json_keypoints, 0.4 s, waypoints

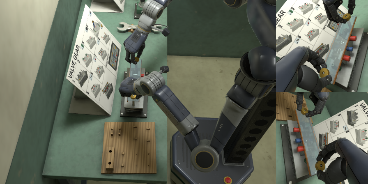R 475 -92 139, 0 0 -100, 68 74 0, 18, tips 9 29 124, 24 61 124, 6 64 124, -10 40 59, -21 40 54. L 477 103 138, -1 0 -100, -76 65 1, 17, tips 23 -30 123, 23 -63 125, 5 -61 123, -9 -40 58, -21 -40 53. Base. Camera 417 814 1217, 3 -56 -83, -100 -5 0
{"right": {"points": [475.6, -91.4, 258.9, 462.3, -105.8, 139.0, 488.0, -77.8, 138.9], "thumb": [8.5, 29.1, 123.5], "index": [24.3, 60.5, 124.2], "middle": [5.8, 63.7, 124.3], "ring": [-9.5, 39.8, 59.5], "little": [-20.9, 39.5, 54.2]}, "left": {"points": [478.4, 102.6, 258.1, 463.1, 114.7, 138.2, 491.4, 90.7, 137.9], "thumb": [22.9, -29.9, 123.4], "index": [23.3, -63.3, 124.7], "middle": [5.1, -60.8, 123.2], "ring": [-9.5, -40.4, 58.2], "little": [-21.3, -40.2, 53.0]}, "base": [0.0, 0.0, 0.000]}

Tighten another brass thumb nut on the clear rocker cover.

{"right": {"points": [477.6, -93.4, 259.7, 467.6, -95.0, 139.7, 487.2, -91.1, 139.7], "thumb": [23.8, 66.6, 106.3], "index": [20.1, 43.3, 117.0], "middle": [5.0, 46.9, 116.3], "ring": [-9.5, 40.8, 57.8], "little": [-20.9, 40.5, 52.2]}, "left": {"points": [477.1, 100.1, 259.1, 474.8, 109.5, 139.0, 479.2, 90.0, 139.1], "thumb": [16.3, -69.0, 104.2], "index": [21.0, -45.5, 117.2], "middle": [4.7, -44.8, 114.9], "ring": [-10.4, -42.9, 56.4], "little": [-21.1, -40.8, 52.4]}, "base": [0.1, -0.1, 0.000]}
